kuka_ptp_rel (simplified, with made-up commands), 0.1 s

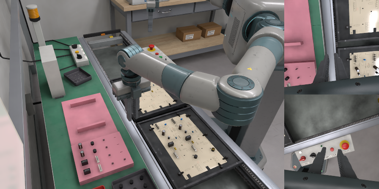R joints 93 52 -80 119 -82 99 -112, 516 -257 151, 0 0 -100, 2 -100 0, 36. L joints 90 64 -92 107 -90 88 -16, 560 403 59, 0 -1 -100, -85 -52 1, 16. Torso joints 614. Base. Camera 491 1034 662, 4 -79 -62, -100 -6 1

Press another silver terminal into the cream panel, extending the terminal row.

L: PTP_REL {A1 -0.16, A2 1.45, A3 0.43, A4 -2.33, A5 0.06, A6 0.28, A7 -3.78}
